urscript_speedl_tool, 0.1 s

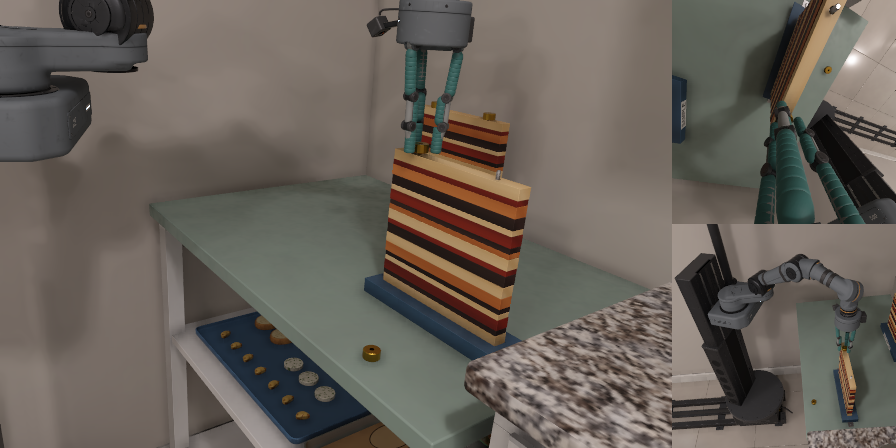R 136 178 875, 0 100 -1, 16 -1 -99, 31. Base. Camera 442, 2 34 94, 100 -5 0

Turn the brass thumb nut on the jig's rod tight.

speedl(in_tool([0.004, 0.008, 0.009, 0.00, 0.02, -2.06]), a=5)
rq_move(194)
set_base([0.000, 0.000, 0.00])
